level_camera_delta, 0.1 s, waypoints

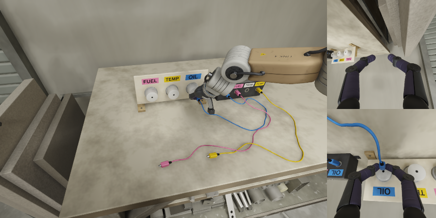R 157 410 561, -6 74 67, -100 0 -9, 9, tips 0 -11 145, 0 15 146. L -440 279 272, 12 65 75, -99 1 15, 29, tips 0 23 146, 0 -22 147. Base. Head -11 40. Camera 489, 0 65 76, 100 0 0

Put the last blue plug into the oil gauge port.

R498498508501498499491t500513494i500475488 L500500500500500500501t500500500i500500499 B500500500 E501500
